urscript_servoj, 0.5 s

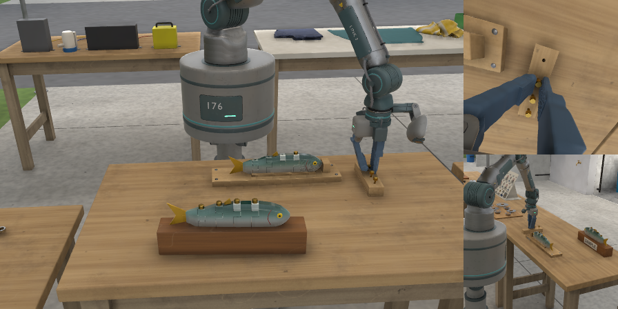R joints -49 59 85 0 35 40, 442 467 40, 0 0 -100, -15 99 0, 10. Torso joints 314. Base. Camera 1603 261 631, -89 -14 -44, -14 99 -2
servoj([-0.8472, 1.0380, 1.4836, 0.0028, 0.6179, 0.6931])
rq_move(225)
set_torso([0.314])
set_base([0.000, 0.000, 0.0000])

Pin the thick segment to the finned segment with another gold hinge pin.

servoj([-0.8476, 0.9953, 1.5008, 0.0027, 0.6451, 0.6943])
rq_move(232)
